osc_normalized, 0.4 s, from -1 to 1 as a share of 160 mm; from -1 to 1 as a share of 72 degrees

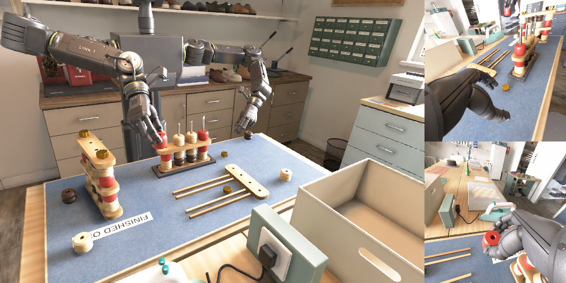R 603 -157 245, 28 40 -88, 82 -57 0, 31, tips 13 17 104, 20 60 105, 4 61 105, -9 36 47, -18 35 42. L 398 259 112, -26 -41 -88, -84 55 0, 57, tips 13 -4 105, 20 -74 106, 5 -74 105, -8 -34 54, -18 -33 49. Base. Camera 1161 -347 526, -75 48 -45, 51 86 5

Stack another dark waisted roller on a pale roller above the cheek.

[-0.465, 0.217, -0.003, -0.005, 0.007, 0.327, 0.60, 0.000, 0.000, 0.000, 0.000, 0.000, 0.000, 0.000, 0.000, 0.000, 0.000, 0.000, 0.000, 0.000, 0.000, 0.000, -0.201, 0.531, -0.137, -0.007, 0.005, -0.080, -0.42, 0.000, 0.000, 0.000, 0.000, 0.000, 0.000, 0.000, 0.000, 0.000, 0.000, 0.000, 0.007, 0.006, 0.007, 0.005, 0.000, 0.000, 0.000]
